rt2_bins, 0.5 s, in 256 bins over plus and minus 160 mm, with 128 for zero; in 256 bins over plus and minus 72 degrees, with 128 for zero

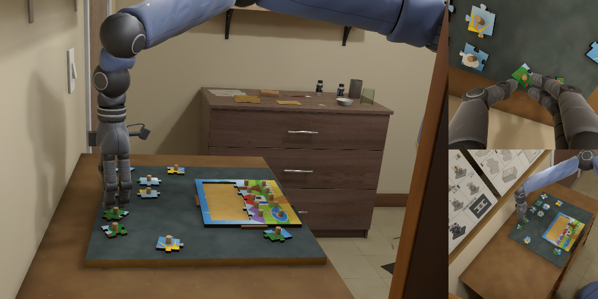R 923 -22 68, 0 0 -100, -37 93 0, 22, tips 0 -23 176, 15 22 178, -15 21 178. Base. Camera 784 990 510, -10 -95 -30, -99 8 7

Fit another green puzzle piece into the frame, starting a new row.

0 128 129 115 128 128 128 242 128 135 128 128 121 128 128 123 128 128 128 128
